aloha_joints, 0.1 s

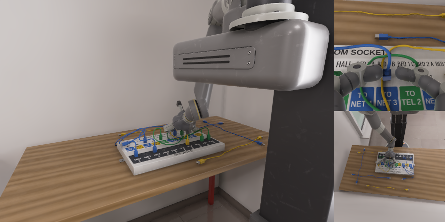R joints 37 78 15 123 13 -83 89, 570 -123 77, 81 -14 -57, -14 -99 4, 17, tips 0 -22 158, 30 125 157, 0 19 160, -30 123 158. Torso joints 972. Base. Camera -217 405 404, 83 -50 -23, -52 -85 -1
[0.646, 1.353, 0.270, 2.153, 0.233, -1.453, 1.548, 0.11, 0.000, -0.022, 0.158, 0.030, 0.125, 0.157, 0.000, 0.019, 0.160, -0.030, 0.123, 0.158, 0.972, 0.000, 0.000, 0.000]

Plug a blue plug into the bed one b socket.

[0.642, 1.355, 0.271, 2.147, 0.235, -1.450, 1.546, 0.06, 0.000, -0.017, 0.158, 0.030, 0.126, 0.157, 0.000, 0.014, 0.160, -0.030, 0.125, 0.156, 0.972, 0.000, 0.000, 0.000]
